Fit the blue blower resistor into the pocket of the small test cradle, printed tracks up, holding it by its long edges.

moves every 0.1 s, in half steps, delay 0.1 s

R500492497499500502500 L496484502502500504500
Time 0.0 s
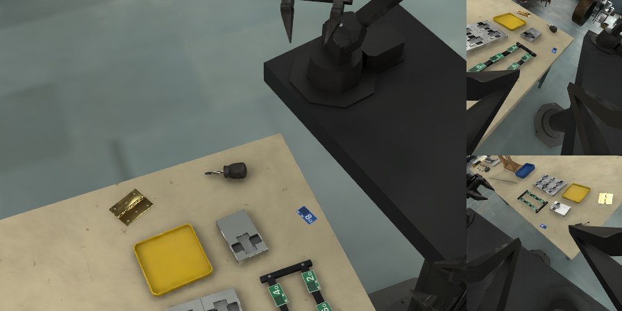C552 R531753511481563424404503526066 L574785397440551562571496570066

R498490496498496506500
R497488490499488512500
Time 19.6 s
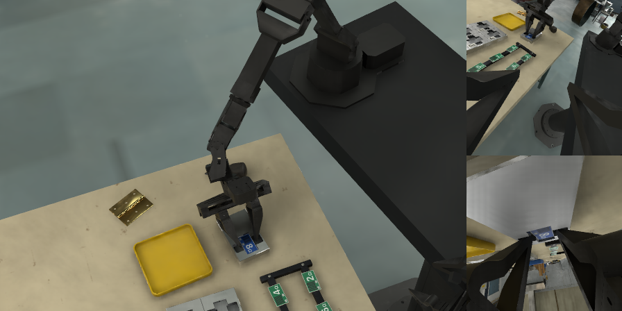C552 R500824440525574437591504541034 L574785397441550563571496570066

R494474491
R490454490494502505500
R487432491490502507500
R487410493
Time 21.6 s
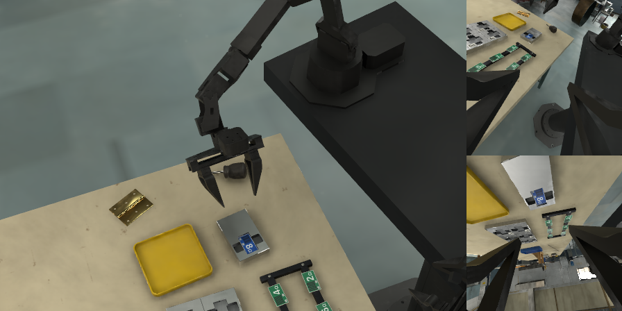C552 R496798448524574437591505541066 L574785397441550563571496570066

hold
hold
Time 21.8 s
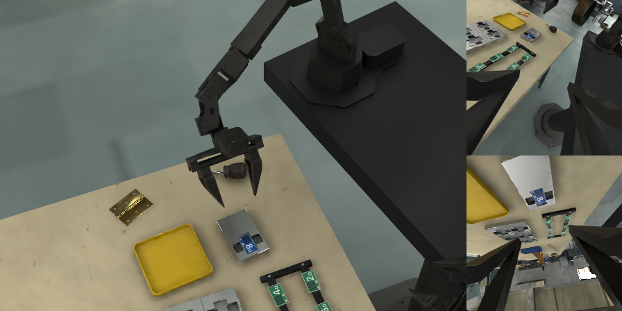C552 R496798448524574437591506541066 L574785397441550563571496570066

hold
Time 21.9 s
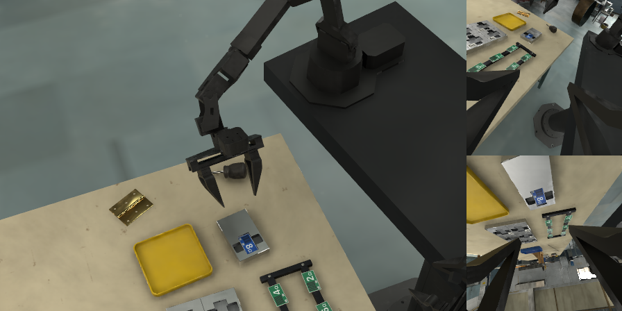C552 R496798448524574437591506541066 L574785397441550563571496570066

hold
hold
hold
hold
hold
hold
hold
hold
hold
hold
hold
hold
hold
hold
hold
hold
hold
hold
hold
hold
hold
hold
hold
hold
hold
hold
hold
hold
hold
hold
hold
hold
hold
hold
hold
hold
R491466496
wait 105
done
